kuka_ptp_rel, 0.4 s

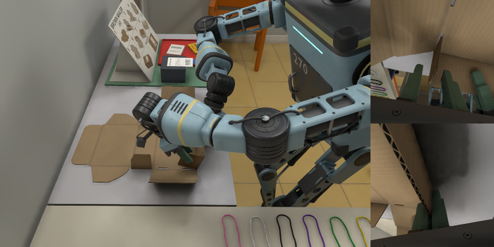R joints 90 22 -95 110 -136 65 13, 451 29 37, 36 35 -87, -93 19 -32, 3. L joints 99 11 -89 54 98 -108 35, 509 116 78, -50 9 -86, -18 -98 0, 30. Torso joints 454. Base. Camera 623 680 733, -13 -73 -67, -98 17 1

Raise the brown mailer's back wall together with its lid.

R: PTP_REL {A1 0.82, A2 0.44, A3 1.83, A4 -4.45, A5 11.84, A6 -3.36, A7 -7.01}
R: GRIP(0.0)
L: PTP_REL {A1 4.71, A2 -3.87, A3 -1.56, A4 -6.91, A5 -2.17, A6 1.14, A7 -20.80}
